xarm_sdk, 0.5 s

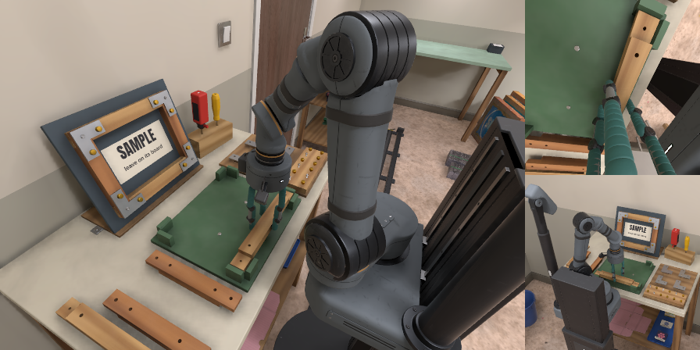R 318 27 40, 0 1 -100, -50 -87 0, 52. Base. Camera 124 487 582, 32 -72 -62, -89 -46 7
arm.set_servo_cartesian([318.0, 26.5, 40.2, -179.7, 0.3, -29.8])
arm.set_gripper_position(344)
base.move(0.0, 0.0, 0.0)

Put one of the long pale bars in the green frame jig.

arm.set_servo_cartesian([315.7, 26.7, 21.9, -179.8, 0.1, -29.8])
arm.set_gripper_position(306)
